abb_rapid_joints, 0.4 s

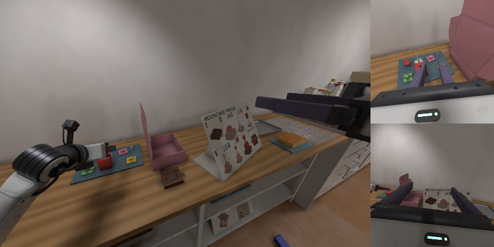R joints 37 44 22 141 -111 83 20, 453 -255 385, 90 43 -7, 43 -90 -4, 128. L joints 33 37 -16 122 -160 85 39, 602 296 148, 86 6 -51, 12 -99 9, 38. Torso joints 309. Base. Camera 162 -5 461, 91 -5 -42, -6 -100 0
T_ROB_R: MoveAbsJ [36.7,44.2,22.4,140.5,-110.8,82.6,20.4], vmax, fine, tool0;
T_ROB_R: g_MoveTo 128.0;
T_ROB_L: MoveAbsJ [32.8,36.6,-15.7,121.8,-160.0,85.2,38.5], vmax, fine, tool0;
T_ROB_L: g_MoveTo 38.2;
Set_torso [308.8];
Set_base [0.0,0.0,0.0];

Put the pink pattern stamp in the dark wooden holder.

T_ROB_R: MoveAbsJ [36.4,44.0,22.5,140.6,-110.8,82.5,20.2], vmax, fine, tool0;
T_ROB_L: MoveAbsJ [55.1,31.5,-39.1,95.8,-163.6,90.6,53.9], vmax, fine, tool0;
Set_torso [309.7];
